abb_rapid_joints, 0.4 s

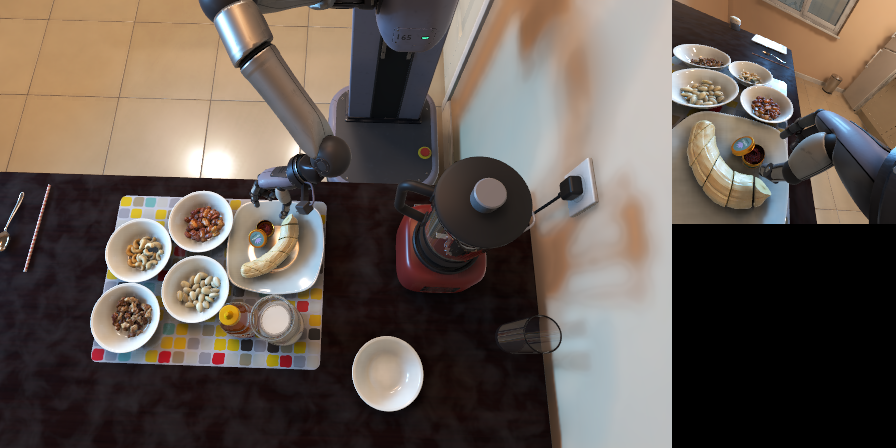R joints 132 41 36 107 83 91 -6, 500 -286 87, 40 -17 -90, -39 -92 0, 29, tips 12 11 105, 13 68 106, 5 37 62, -9 34 55. Torso joints 613. Camera 786 -143 915, -30 -1 -95, -3 100 0
MoveAbsJ [132.4,40.6,35.8,106.9,83.0,91.5,-5.6], vmax, fine, tool0;
g_MoveTo 28.6;
Set_thumb [12.5,10.9,104.8];
Set_index [12.6,67.5,105.6];
Set_middle [5.2,36.7,62.4];
Set_ring [-8.7,34.0,55.2];
Set_torso [613.3];

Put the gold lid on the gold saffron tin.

MoveAbsJ [122.4,38.3,38.3,85.0,91.8,88.2,-27.8], vmax, fine, tool0;
Set_thumb [12.2,10.4,105.0];
Set_index [12.6,67.7,105.6];
Set_middle [5.2,36.7,62.5];
Set_ring [-8.6,34.0,55.3];
